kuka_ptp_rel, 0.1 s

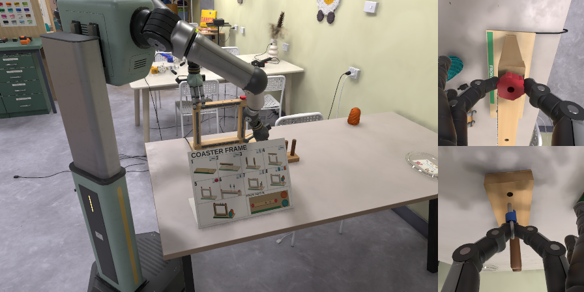R joints 45 51 -84 75 -32 -41 46, 570 -449 833, 38 -32 -87, 65 76 0, 0, tips 0 -5 145, 23 81 144, 0 5 146, -23 78 145. L joints 105 -7 -126 93 -51 12 58, 466 -66 1043, 1 -1 -100, 66 75 0, 25, tips 0 22 144, 23 -78 145, 0 -20 146, -23 -78 145. Torso joints 929. Base. Camera -698 -935 1594, 74 46 -49, 53 -85 1

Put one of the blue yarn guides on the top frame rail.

R: PTP_REL {A1 -0.01, A2 0.00, A3 -0.02, A4 -0.05, A5 0.06, A6 0.05, A7 -0.03}
L: PTP_REL {A1 0.02, A2 -0.35, A3 -0.17, A4 -0.58, A5 -0.16, A6 0.72, A7 -11.99}
L: GRIP(10.0)
